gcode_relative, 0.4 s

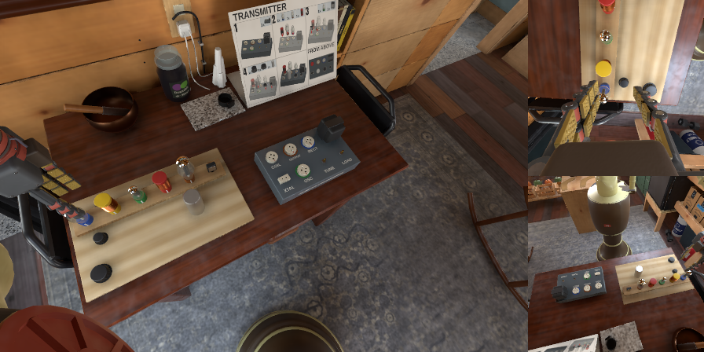R 629 498 200, -1 -1 -100, -91 -41 2, 58. Camera 381 184 707, 42 -17 -89, -19 -98 10

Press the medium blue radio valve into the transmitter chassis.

G91 G1 X10.3 Y42.9 Z-24.2 A-0.1 B-0.4 C-5.4 S58.2
